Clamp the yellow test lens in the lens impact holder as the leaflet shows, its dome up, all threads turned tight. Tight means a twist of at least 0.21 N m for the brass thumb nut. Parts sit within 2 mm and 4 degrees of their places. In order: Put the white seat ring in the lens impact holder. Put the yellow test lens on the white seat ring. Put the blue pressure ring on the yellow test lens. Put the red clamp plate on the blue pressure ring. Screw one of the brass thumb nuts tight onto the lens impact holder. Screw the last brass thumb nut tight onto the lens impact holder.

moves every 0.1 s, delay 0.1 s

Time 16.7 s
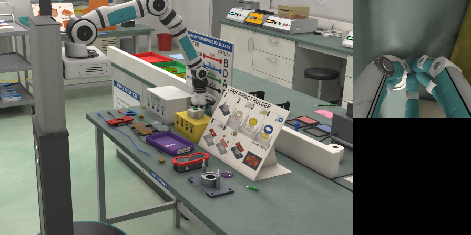C518 R536704861511599508405508529008t500489647i512497647m508511647r493510647l480494649e477557833

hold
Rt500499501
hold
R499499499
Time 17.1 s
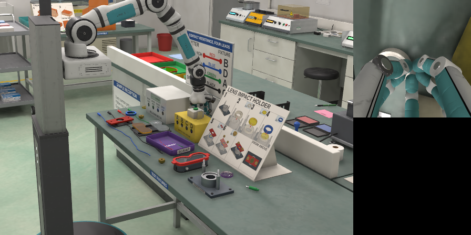C518 R536703862513599510404510526009t500487647i512496647m508511647r492510647l483495647e476556833

hold
Rt500497500l497499500
Rt500495500
Rl497499500
Rt500495500l497499500
Rt500495500l497499500
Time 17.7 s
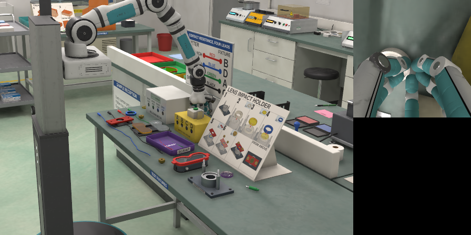C518 R536703862513599510404510526012t500483647i512496647m508511647r492510647l481494647e476556833

Rt500495500l497499500
Rt500495500l497499500
Rt500495499l497499500
Rt500495500l496499500
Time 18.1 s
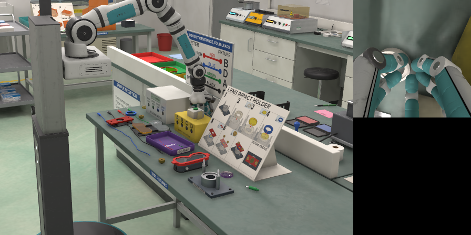C518 R536703862513599510404510526017t500476647i512496647m508511647r492510647l477493647e476556833

Rt500493501l496499501
Rt500492501l495498501
Rt500492501l495498501
Rt500492501l495498501
